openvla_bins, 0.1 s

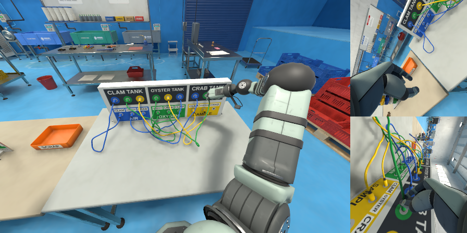R 200 -105 692, -12 9 99, -99 0 -12, 0, tips 13 31 105, 14 46 106, 5 38 52, -9 36 47. L -467 155 262, -20 75 62, 19 66 -73, 11, tips 13 -23 104, 13 -56 105, 6 -36 63, -8 -34 56. Base. Head -35 41. Camera 1370, 0 -75 -66

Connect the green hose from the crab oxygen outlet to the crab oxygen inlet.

128 127 130 128 128 129 1 128 128 128 128 128 128 128 128 128 128 128 128 128 128 128 128 128 128 35 128 128 128 128 128 128 128 128 128 128 128 128 128 128 128 128 128
